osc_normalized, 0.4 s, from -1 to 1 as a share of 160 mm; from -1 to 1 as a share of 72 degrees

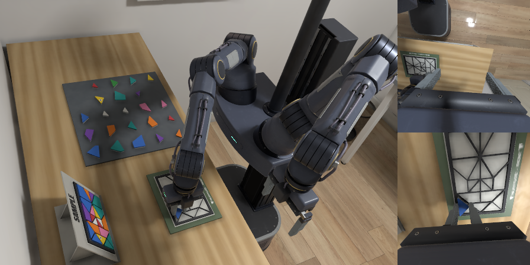R 481 253 37, 0 0 -100, -100 3 0, 24. L 330 462 272, 0 0 -100, 0 100 0, 110. Base. Camera 825 749 1000, -40 -57 -71, -89 42 16

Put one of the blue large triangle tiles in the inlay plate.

[0.002, -0.004, -0.012, 0.000, 0.000, 0.000, 0.71, 0.000, 0.000, 0.000, 0.000, 0.000, 0.000, -1.00, 0.000, 0.000, 0.000]
